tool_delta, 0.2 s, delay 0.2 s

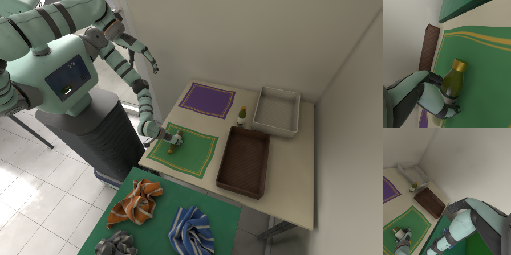R -191 350 544, 0 100 0, 92 0 -38, 81, tips 13 -10 103, 18 89 104, 3 90 105. L -141 823 537, 17 89 42, -93 0 38, 38, tips 12 -14 104, 17 -63 105, 4 -66 105. Base. Camera 838, -5 79 61, 100 7 0

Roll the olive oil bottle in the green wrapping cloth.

R500500500 L497500494500500500516t501508500i500491500m500494500 B500500500
